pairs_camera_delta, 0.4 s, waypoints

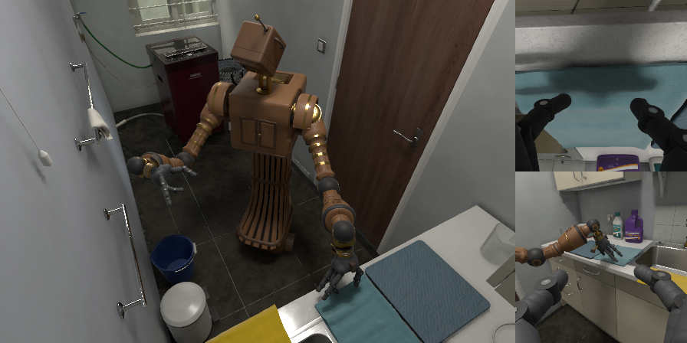R -268 39 1107, 92 26 -30, -40 62 -67, 69, tips 0 -45 145, 23 101 131, 0 42 147, -23 101 131. L 324 421 1077, 14 93 33, 94 -23 24, 62, tips 0 41 145, 23 -101 131, 0 -39 147, -23 -103 129. Camera 1998, -1 -74 -67

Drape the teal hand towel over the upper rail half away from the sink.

R: position x=-3 y=+2 z=-1 rotation rx=+0.1 ry=+0.1 rz=+0.2 grip=+1 thumb thumb_x=+0 thumb_y=+0 thumb_z=+0 index index_x=+0 index_y=+2 index_z=-2 middle middle_x=+0 middle_y=+0 middle_z=+0 ring ring_x=+0 ring_y=+2 ring_z=-2 | L: position x=-3 y=+1 z=-1 rotation rx=+0.0 ry=+0.1 rz=+0.0 grip=+1 thumb thumb_x=+0 thumb_y=+1 thumb_z=+0 index index_x=+0 index_y=-3 index_z=-3 middle middle_x=+0 middle_y=+0 middle_z=+0 ring ring_x=+0 ring_y=+0 ring_z=-1
